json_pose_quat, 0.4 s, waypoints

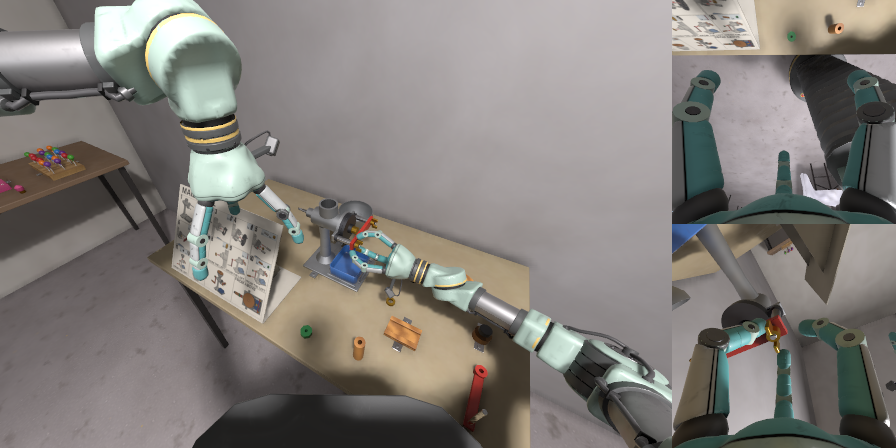R 592 -57 978, 50 87 0, -48 28 83, 41, tips 0 -30 147, 24 14 146, -24 14 147. L 399 146 1200, 0 0 -100, 0 -100 0, 142, tips 0 82 147, 71 -41 147, -71 -41 147. Base. Camera 112 0 1469, 76 1 -65, 1 -100 0
{"right": {"position": [0.592, -0.057, 0.978], "rotation": [0.373, -0.026, 0.707, 0.600], "gripper": 0.041, "thumb": [0.000, -0.030, 0.147], "index": [0.024, 0.014, 0.146], "middle": [-0.024, 0.014, 0.147]}, "left": {"position": [0.399, 0.146, 1.200], "rotation": [0.001, -1.000, 0.000, 0.001], "gripper": 0.142, "thumb": [0.000, 0.082, 0.147], "index": [0.071, -0.041, 0.147], "middle": [-0.071, -0.041, 0.147]}, "base": [0.000, 0.000, 0.000]}

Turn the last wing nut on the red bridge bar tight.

{"right": {"position": [0.575, -0.048, 0.998], "rotation": [0.340, 0.015, 0.707, 0.620]}, "left": {"position": [0.398, 0.147, 1.200], "rotation": [0.000, -1.000, 0.000, 0.001]}}
